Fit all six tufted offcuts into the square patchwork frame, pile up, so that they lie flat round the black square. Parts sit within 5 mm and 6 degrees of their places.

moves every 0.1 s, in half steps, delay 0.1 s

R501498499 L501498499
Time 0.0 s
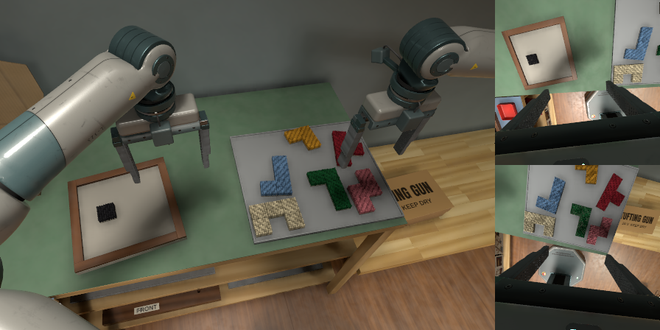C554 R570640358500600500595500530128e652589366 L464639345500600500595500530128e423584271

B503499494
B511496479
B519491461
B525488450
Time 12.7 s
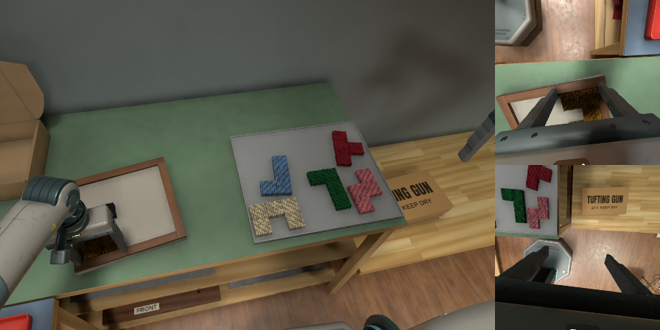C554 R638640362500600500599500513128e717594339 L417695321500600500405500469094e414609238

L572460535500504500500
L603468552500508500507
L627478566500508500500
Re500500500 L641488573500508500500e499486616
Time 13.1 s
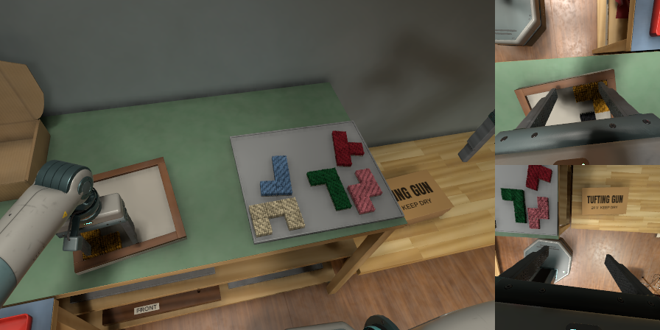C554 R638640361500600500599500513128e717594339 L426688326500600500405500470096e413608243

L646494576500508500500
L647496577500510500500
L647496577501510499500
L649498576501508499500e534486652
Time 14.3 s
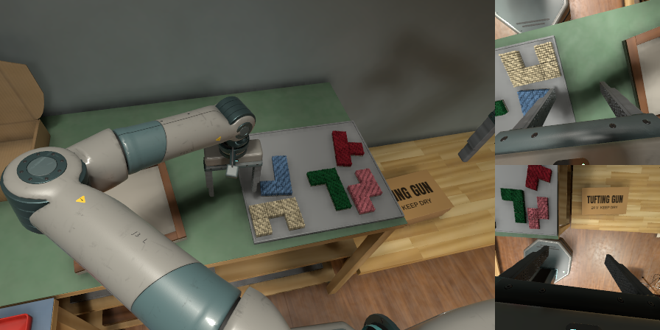C554 R638639362500600500599500513128e717594339 L500687367500600500401499486101e437603318

L646498576501508499500
L646498576501510499500e626500610
L646498576501510499500
L646498579503510500500
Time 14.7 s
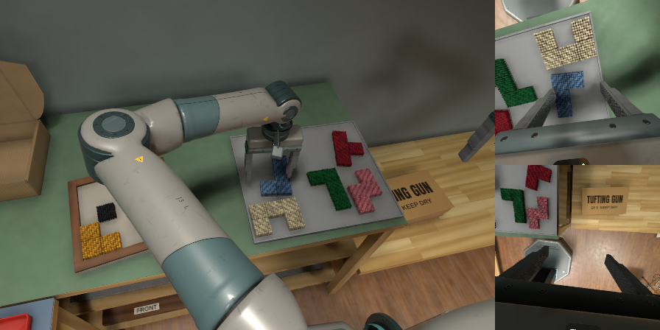C554 R638640362500600500599500513128e717594339 L522687378500600499401500490101e452604333

L645496577503508500500
L645498577503508500500
L646498576501508499500
L646504576501508499500
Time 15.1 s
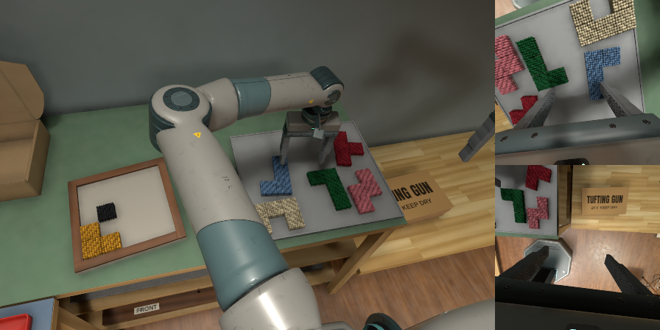C554 R639640362500600500599500513128e717594339 L546687391499600500400499495101e475604347

L645510577501508499500
L639516574501508499500
L629520569503508500500
L606520555504508499500
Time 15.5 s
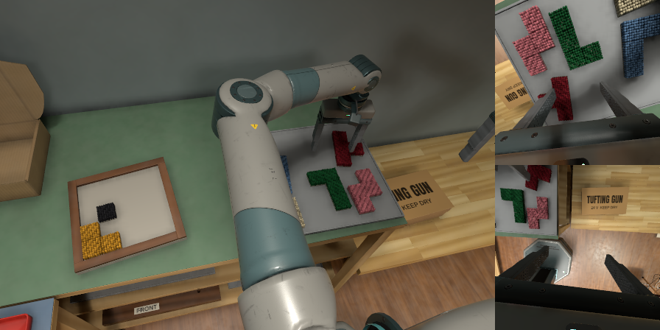C554 R639640362500600500599500513128e717594339 L573689406500600499400500500101e508609357

L573516539
L540510523
L515506511
hold
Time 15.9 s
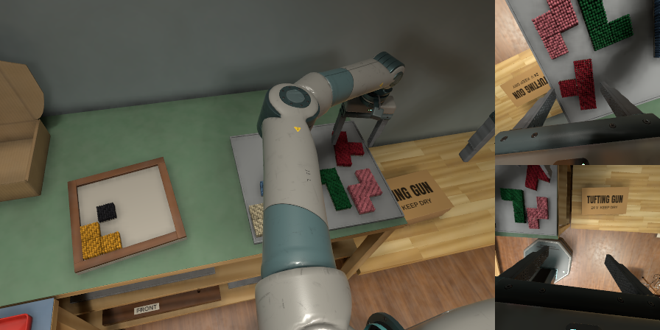C554 R639640362500600500599500513128e717594339 L585691412500600500400500503101e520611357

hold
L499498499500500500500
hold
hold
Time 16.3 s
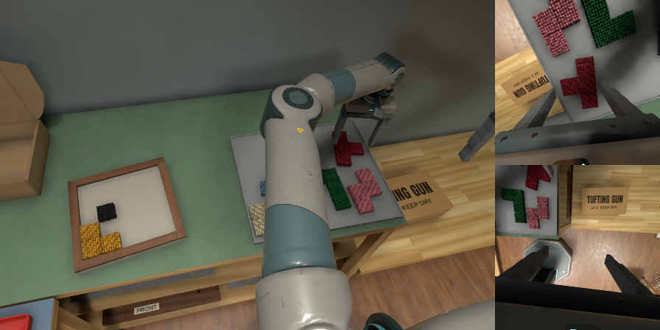C554 R639640362500600500599500513128e717594339 L585692413500600500400500503101e521612357

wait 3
L496498498
L493498498
hold
L495498497
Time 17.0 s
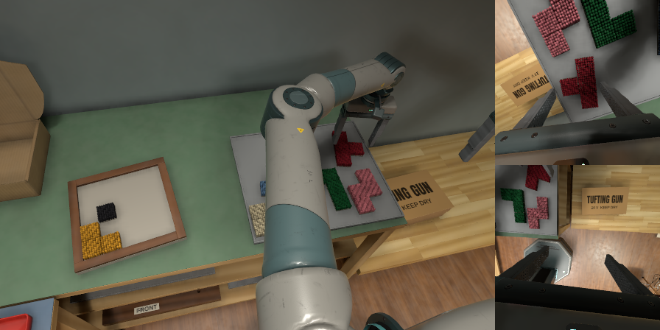C554 R639640362500600500599500513128e717594339 L585692413500600500400500503101e521612357

hold
hold
hold
L497516497
L496532498
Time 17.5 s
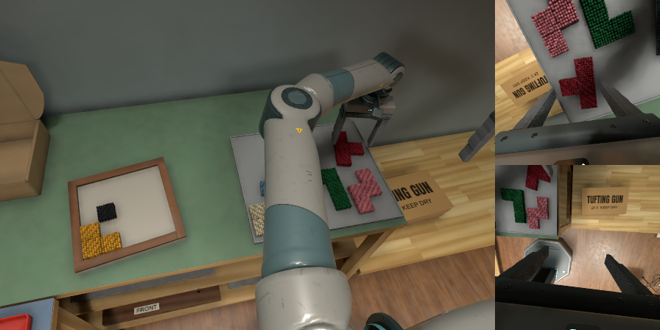C554 R639640362500600500599500513128e717594339 L585692413500600500400500503101e521612357

L496540498
L497534500
L499520499
hold
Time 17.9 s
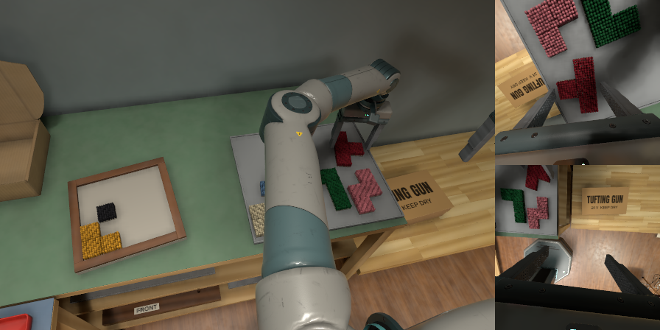C554 R639640362500600500599500513128e717594339 L584698413500600500400500503101e521616357

hold
hold
L497498497500500500477
hold
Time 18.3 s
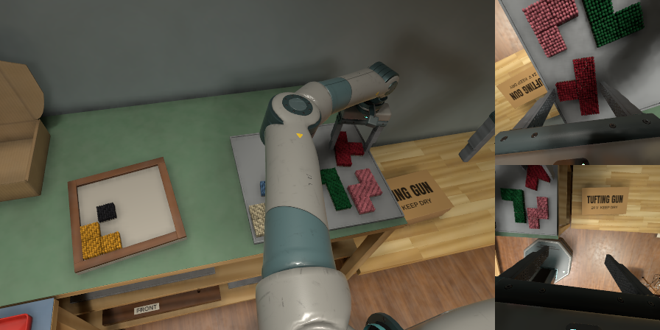C554 R639640362500600500599500513128e717594339 L584699413500600500400500503089e521616357

hold
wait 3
L500482497
L497464497
L495444497
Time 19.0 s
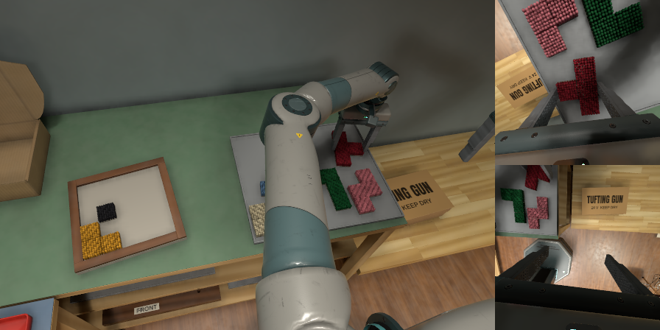C554 R639640362500600500599500513128e717594339 L584699413500600500400500503088e521616357

L483436493500502500500
L455438486500508500500
L422448479500516500500
L384464470500524500500
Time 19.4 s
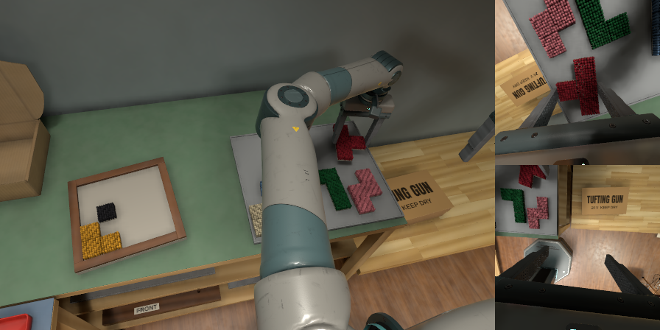C554 R639640362500600500599500513128e717594339 L582690412500600500400500504088e518610357

L357478464499530499500
L342488459499534499500e349486469
L336494459497534500500e349490458
L335496457499534501500e357492451
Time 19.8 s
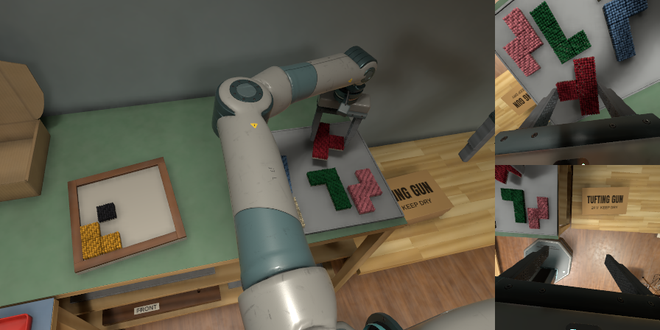C554 R638640362500600500599500513128e717594339 L561685407500600501402500520088e495606354

L335498457499534501500e364492445
L335498457499534501500
L335498457499534501500
L335498457500534500500
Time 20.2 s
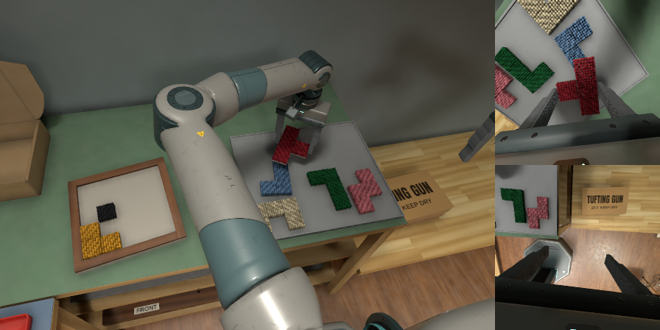C554 R639640362500600500599500513128e717594339 L535685401500600501408500539088e471604345

L336498459500534500500
L336498459500534500500
L336498459499536501500
L336498459499536501500e411502413
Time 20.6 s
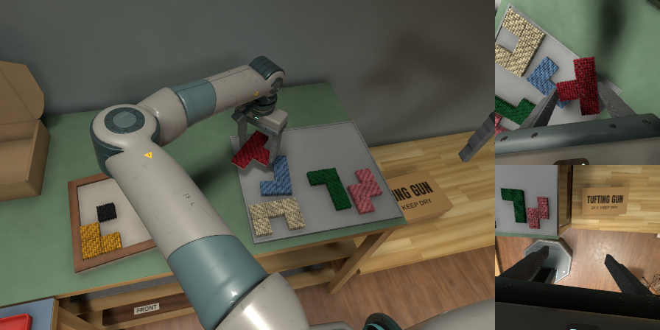C554 R638640362500600500599500513128e717594339 L508685394500600501417500556088e450604331

L336498459499534501500e418498409
L336498459500534500500e427500413
L335500457500534500500e431504409
L336498459500534500500e440504412
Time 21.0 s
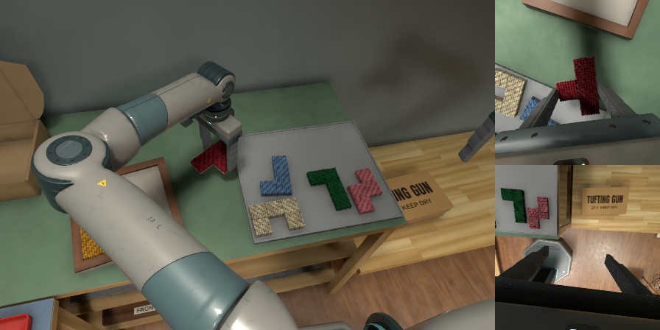C554 R638640361500600500599500513128e717594339 L481685388500600500430500571088e436604316

L336500459500534500500e449504419
L336506459500534503500e456508424
L339512459500534503500e464510433
L346516461500534503500e471510440
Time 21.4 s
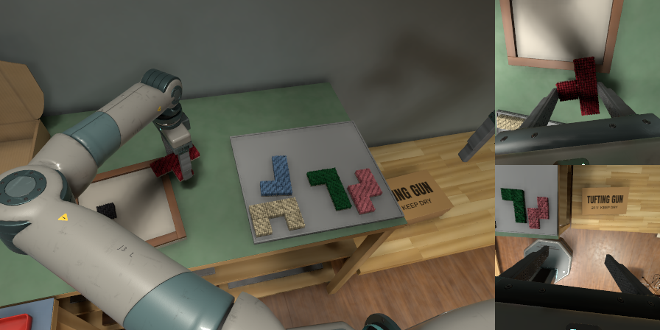C554 R638640362500600500599500513128e717594339 L453685381501600500445500584088e426605301

L363518464501530501500e477510451
L397516472501522501500
L433512482501514501500
L468506491
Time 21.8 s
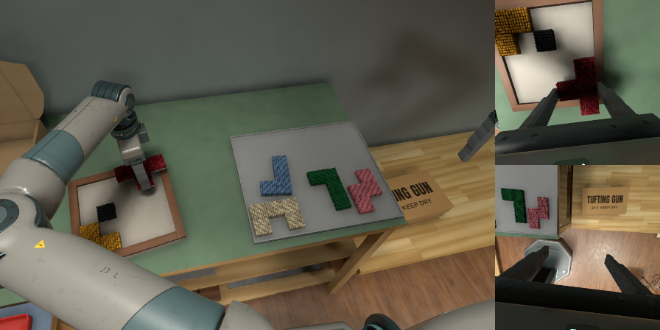C554 R638640361500600500599500513128e717594339 L429689375500600500461500592088e421607290

hold
hold
hold
L500496497
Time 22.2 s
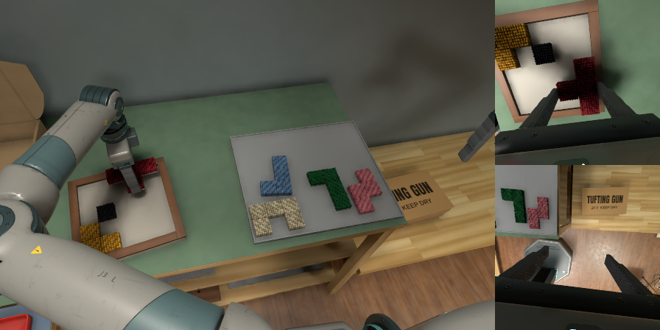C554 R638640362500600500599500513128e717594339 L426690374500600500463500593088e421607290

hold
L501502499
L503512500500502500500
L503522500
L501528499
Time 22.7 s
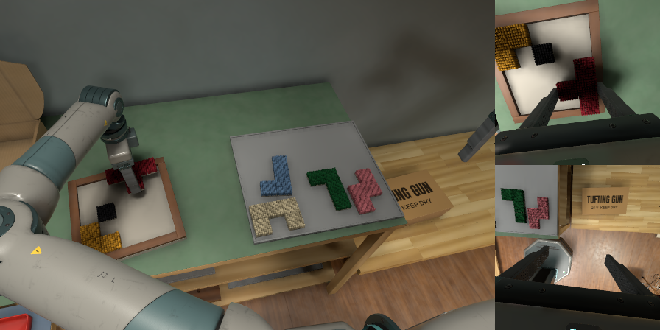C554 R638640362500600500599500513128e717594339 L426690374500600500463500593088e421607290

L501528499
L501528499
L501522499
hold
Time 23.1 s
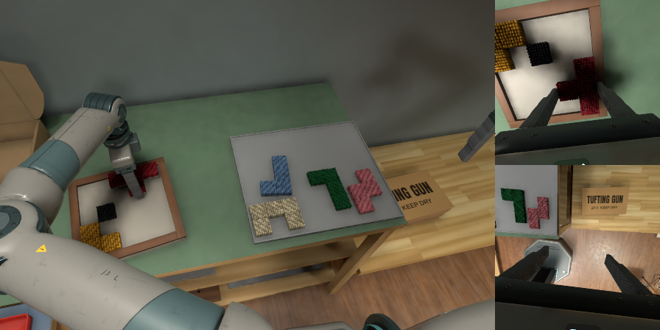C554 R638640362500600500599500513128e717594339 L426695374500600500464500593088e421609291

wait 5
L503498497
hold
L504498499
hold
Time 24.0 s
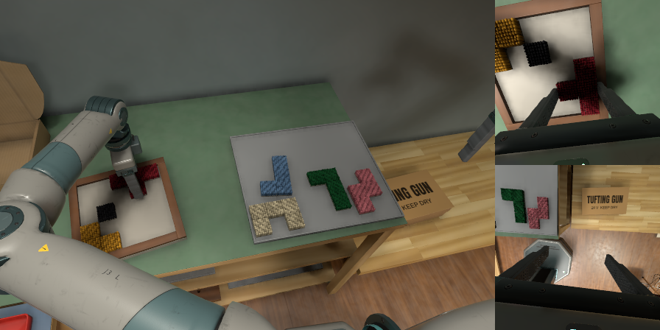C554 R638640362500600500599500513128e717594339 L426697374500600500464500593088e421610291

hold
L501498499500500500510
L501498499500500500506
hold
hold
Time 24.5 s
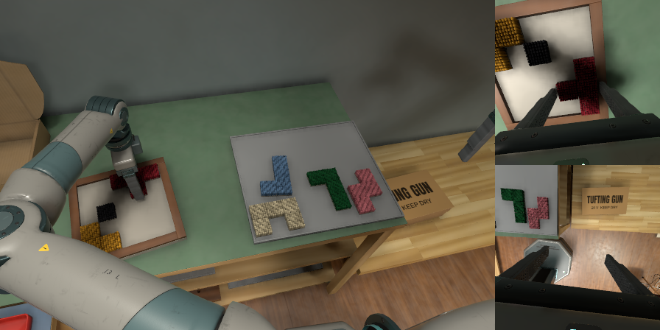C554 R638640362500600500599500513128e717594339 L426697375500600500464500593094e421610291

L500492497
L500480497
L506466497
L517456498
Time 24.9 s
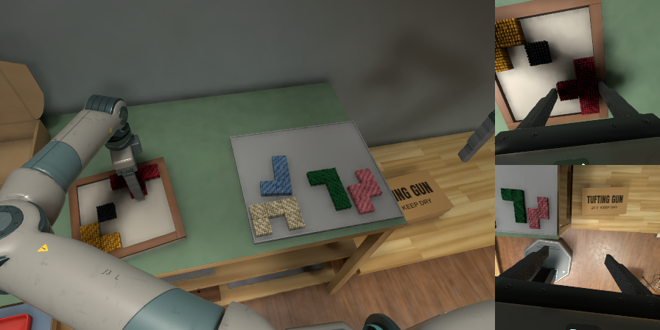C554 R638640362500600500599500513128e717594339 L426695374500600500464500593094e421609291

L541454501
L576458504500502500500
Re499500501 L611468507500504500462e513484529
L637478509500506500500e519484542
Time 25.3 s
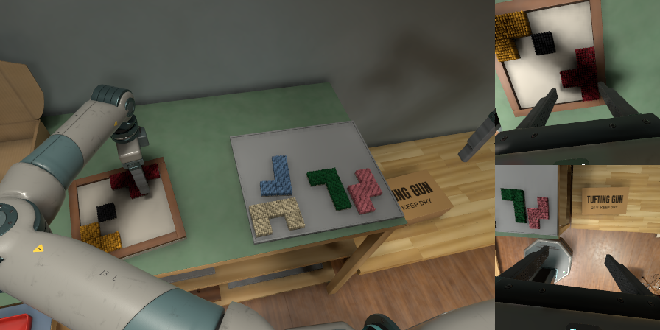C554 R638640361500600500599500513128e717594339 L436688375500600500465500594092e422607292

L651488509500506500500
L657494507500506500500
L658496508
L660498507499506499500
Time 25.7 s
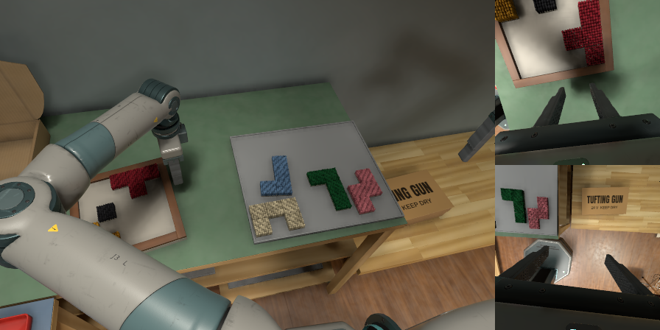C554 R638640362500600500599500513128e717594339 L458687377499600500468499595056e424605298

L658498508499506499500e551500583
L660498507499506499500e556496584
L658498508500506497500e563498588
Re496508504 L657498507501506499500e569500591
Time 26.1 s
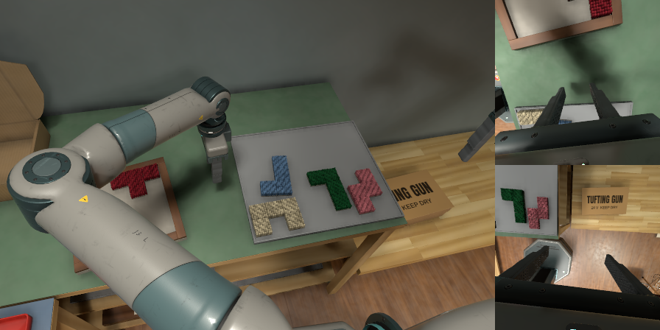C554 R638640362500600500599500513128e717594339 L488687379499600500471500596056e434605314

L658496508501506499500e580502592
L657500507500506500500e589502593
L658500508499506499500
L658500508
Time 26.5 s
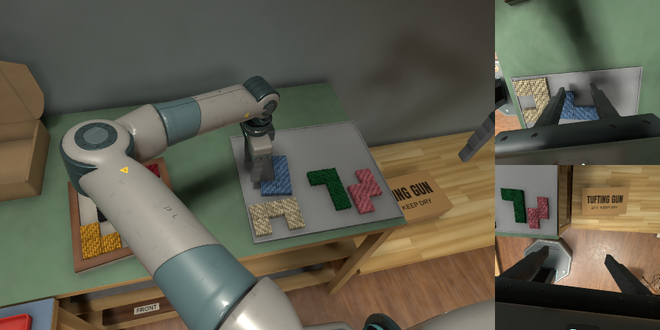C554 R638640362500600500599500513128e717594339 L510687381499600500474500597056e444605325

L657502510501506499500
L657508507501506499500
L651516507501506499500
L641520508e617516564
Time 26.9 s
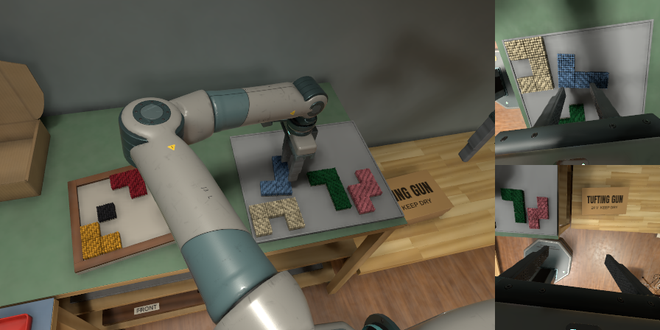C554 R639640362500600500599500513128e717595339 L536688383499600500477500597056e461606340

L616520506501504499500
L582516504
L547512501
hold
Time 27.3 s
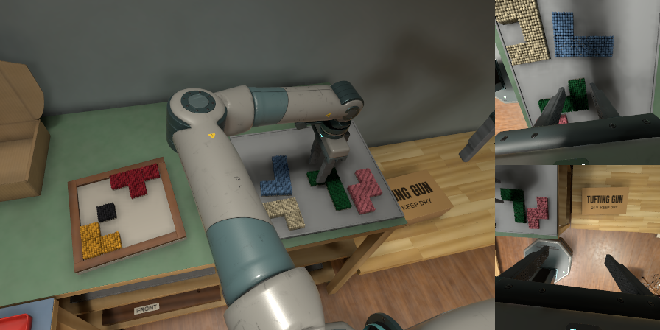C554 R639640362500600500599500513128e717595339 L555691384499600500479500598056e478608349

hold
hold
hold
L500498497
hold
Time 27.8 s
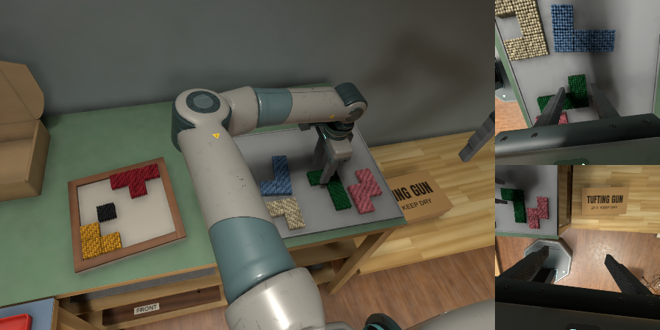C554 R639640362500600500599500513128e717595339 L556692384500600500479500598056e480609350

L499508499
L497524500
L496536501
L497536500
L497528500
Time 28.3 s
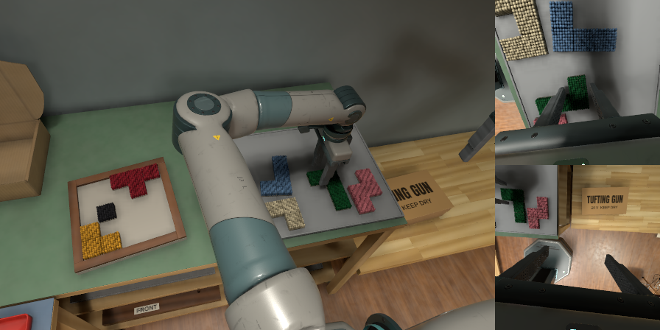C554 R639640362500600500599500513128e717595339 L556696384500600500479500598056e480612350

hold
L499504499500500500500
hold
L500498497500500500477
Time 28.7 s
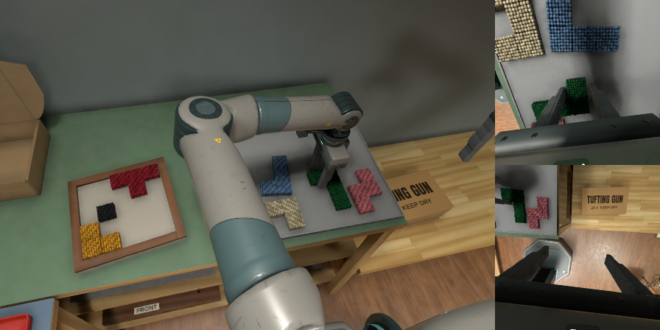C554 R639640362500600500599500513128e717595339 L556699384500600500479500598056e480613350

hold
hold
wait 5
L496498498
hold
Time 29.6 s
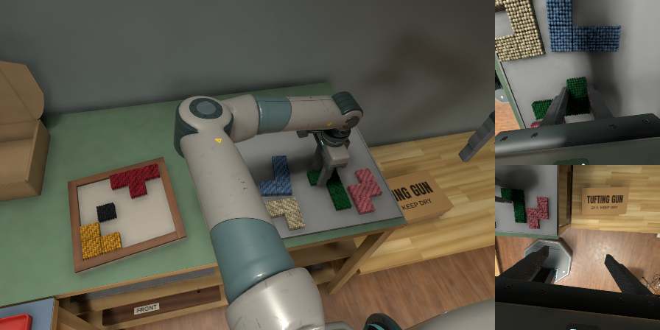C554 R639640362500600500599500513128e717595339 L556699384500600500479500598043e481613350

hold
hold
hold
L499482499
L497464497
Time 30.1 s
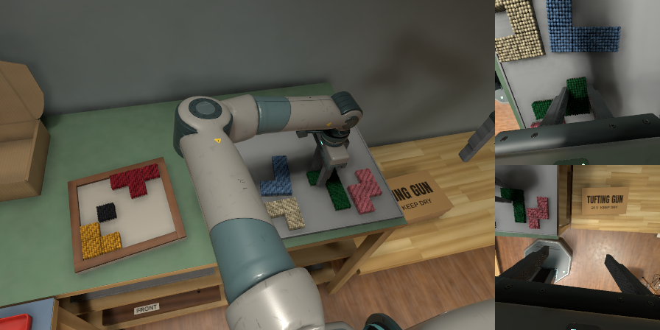C554 R639640362500600500599500513128e717595339 L556699384500600500479500598043e480613350

L495446497500502500500
L485438492500504500500
L458440486500514500500
L429446478500526500500
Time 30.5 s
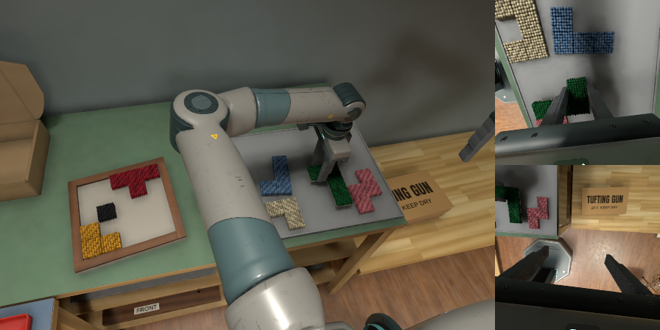C554 R639640362500600500599500513128e717595339 L554690384500600501482499598043e477608349

L394464466499540499500
L368478458499548499500e385480434
L354490454499552501500e381490424
L350496452499554501500e379492413
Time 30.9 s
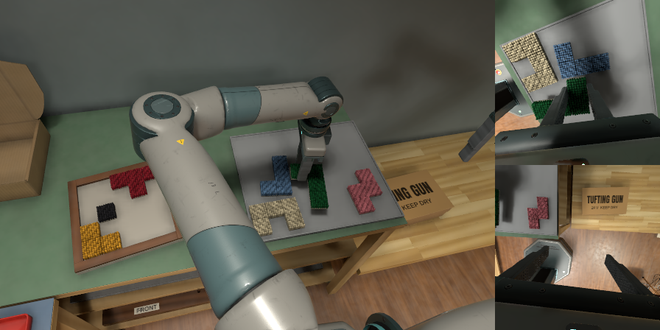C554 R639640362500600500599500513128e717594339 L538685379500600501503499600043e465605342

L350498452499556501500e387496408
L348498454499556501500
L350498452499556501500
L348498451499556501500
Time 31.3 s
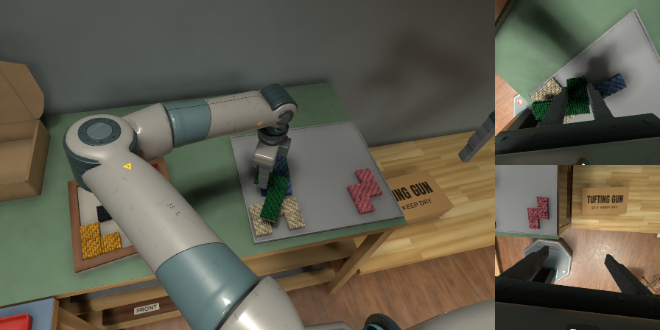C554 R639640362500600500599500513128e717595339 L513685371500600500534500594043e445603327

L348498451500556500500
L350498452500556500500e418500382
L350500452500556500500
L350502452500556503500
